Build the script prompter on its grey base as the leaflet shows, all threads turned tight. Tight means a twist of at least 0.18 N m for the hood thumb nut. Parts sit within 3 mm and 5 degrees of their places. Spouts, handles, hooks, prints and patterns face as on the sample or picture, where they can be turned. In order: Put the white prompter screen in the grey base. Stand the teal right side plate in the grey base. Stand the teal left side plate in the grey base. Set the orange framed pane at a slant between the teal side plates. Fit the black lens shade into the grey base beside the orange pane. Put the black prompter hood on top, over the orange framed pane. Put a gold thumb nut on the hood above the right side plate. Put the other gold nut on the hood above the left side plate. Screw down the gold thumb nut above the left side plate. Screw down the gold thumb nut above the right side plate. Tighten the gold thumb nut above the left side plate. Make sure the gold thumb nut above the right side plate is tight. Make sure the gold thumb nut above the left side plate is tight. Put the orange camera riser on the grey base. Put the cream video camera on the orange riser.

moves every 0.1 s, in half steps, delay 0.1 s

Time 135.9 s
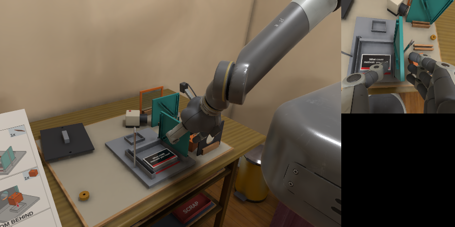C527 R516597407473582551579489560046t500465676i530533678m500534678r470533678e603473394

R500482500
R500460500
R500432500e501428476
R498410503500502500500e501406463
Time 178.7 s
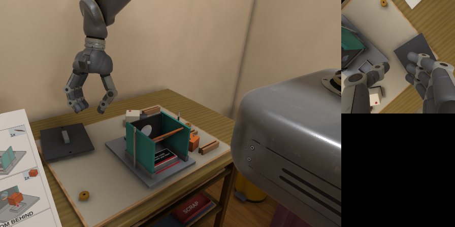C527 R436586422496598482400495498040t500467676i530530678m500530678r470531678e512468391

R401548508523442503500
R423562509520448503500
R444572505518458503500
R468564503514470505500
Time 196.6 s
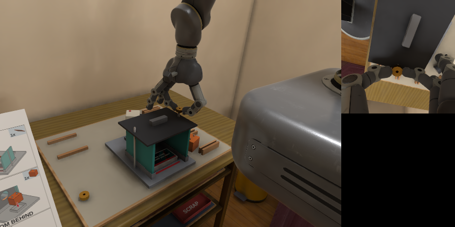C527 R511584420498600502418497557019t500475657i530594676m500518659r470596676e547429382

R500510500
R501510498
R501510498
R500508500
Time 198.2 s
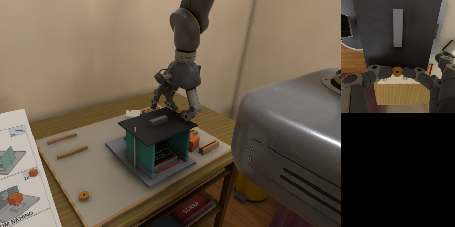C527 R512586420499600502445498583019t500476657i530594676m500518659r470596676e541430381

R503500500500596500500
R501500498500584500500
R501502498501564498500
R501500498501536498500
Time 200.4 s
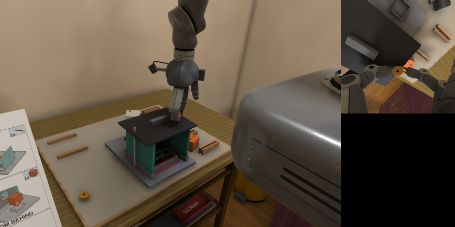C527 R512583420502600502526497597035t500470658i530624658m500528660r470624657e532426374

R454484455500432500500
R446496452500418500500
R448498453500414500500
R454498455500412500500
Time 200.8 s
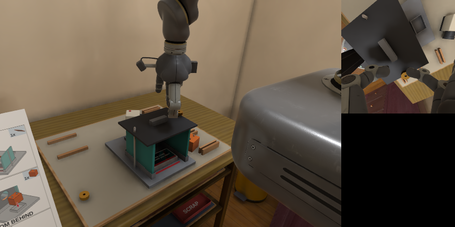C527 R502579410500600503474497596035t500470658i530624657m500528660r470623658e531424370

R456498459500412500500
R459500461497412500500
R461500463497412500500e514506515
R459500464499412502500e512506514
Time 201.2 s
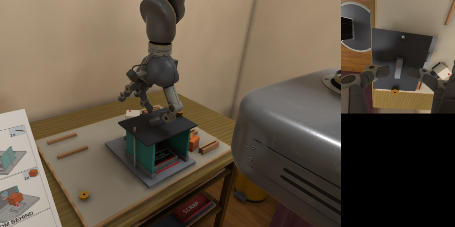C527 R493579402499600503423497564035t500470658i530624657m500528660r470623658e532424370

R461500463500412500500e508508513
R461500463500412500500e505510514
R461500465499412502500e504512515
R463502467499412502500e501514518
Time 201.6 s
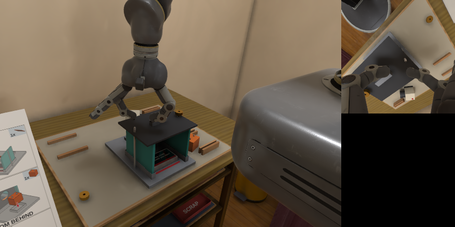C527 R483579393497600501400497492035t500470658i530624657m500528660r470623658e533426374

R463502467500414500500
R461504465500414500500
R459506461497412500500
R459510464497412500500
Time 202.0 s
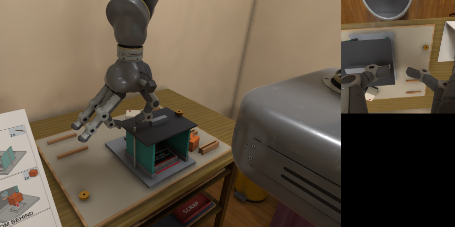C527 R474580385498600498428497431035t500470658i530624657m500528660r470623658e532430378

R459514464500412500500
R459518461500412500500
R457522460500410500500
R458530463500412500500
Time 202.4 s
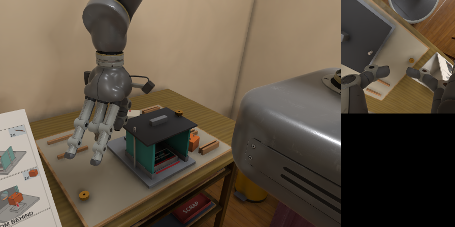C527 R465583377500600497489497401035t500470658i530624657m500528660r470623658e526438382

R457538460499414502500
R457556460499420502500
R459574461500432500500
R466590469502460501500e438576503
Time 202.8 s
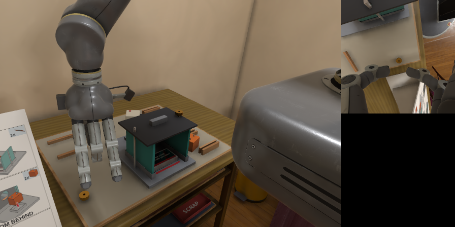C527 R457592369502600496545496411035t500470658i530624657m500528660r470623658e518447384

R477596477502486501500
R491578488
R497554498
R500526500
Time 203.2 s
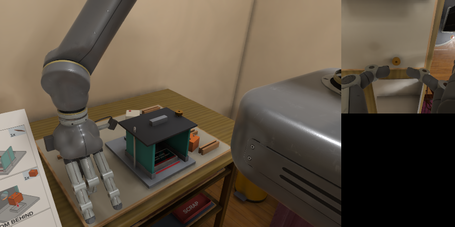C527 R451612364503600497561496421035t500470658i530624657m500528660r470623658e505465384

hold
hold
R502500501
hold
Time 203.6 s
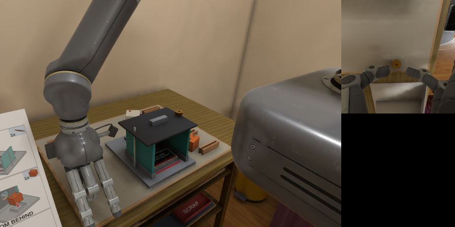C527 R452614364502600497560496420035t500470658i530624657m500528660r470623658e504465384

hold
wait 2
R499518502
R499536502
R500538500
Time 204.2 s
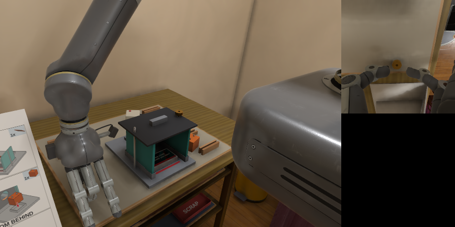C527 R451616364502600497560496420035t500470658i530624657m500528660r470623658e504466384

R500528500
R501516498
hold
hold
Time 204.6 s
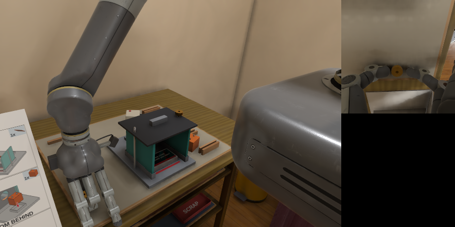C527 R451622364502600497560496420034t500470658i530624657m500528660r470623658e502471384

Rt500504500m500496500
Rt500505500m500495500
hold
Rt500503500m500495500
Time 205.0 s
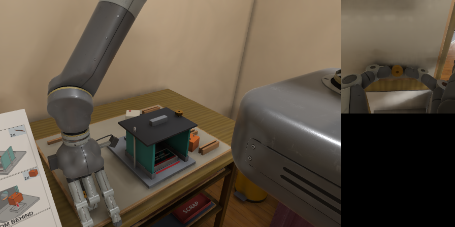C527 R451622364502600497560497420027t500474658i530624657m500524660r470623658e502471384

Rt500503500m500495500
Rt500503500m500495500
Rt500504500m500495500
Rt500500499m500499499r500501499
Rt500501499i500496503m500496498r500499501
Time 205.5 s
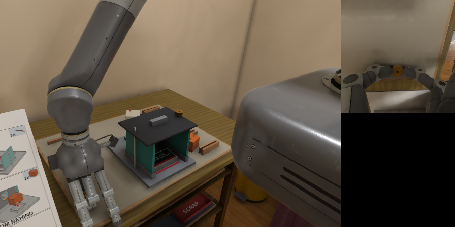C527 R451622364502600497560497420021t500476658i530624657m500519660r470623658e502471384

Rt500503497i500493506m500494496r500494505
Rt500504498i500492506r500491507
Rt500505498i500492506m500493497r500491507
Ri500492506r500492506
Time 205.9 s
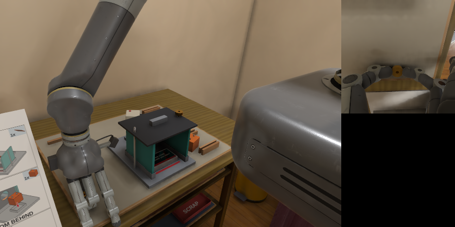C527 R451623364502600497560496420019t500476657i530616664m500518659r470615665e502471384

Ri500492505r500492505
Ri500492505r500492505
Ri500492505r500493504
Ri500492505r500493504
